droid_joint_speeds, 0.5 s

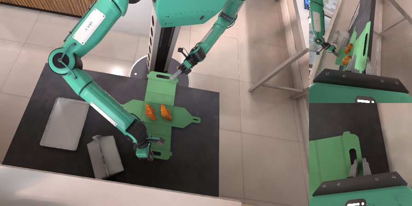R joints 64 50 -83 89 -114 45 -30, 697 -269 64, 45 27 -85, 87 -32 36, 13. L joints -23 23 -43 123 -147 21 -111, 286 -55 28, 48 -83 -30, -36 13 -93, 28. Torso joints 676. Base. Camera 767 -351 961, -34 16 -93, 20 97 9

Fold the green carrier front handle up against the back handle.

[0.01, 0.03, 0.00, 0.08, -0.07, 0.03, 0.09, 0.89, -0.03, -0.22, 0.16, 0.22, -0.12, 0.60, 0.21, 1.00, 0.000, 0.000, 0.000, 0.000]
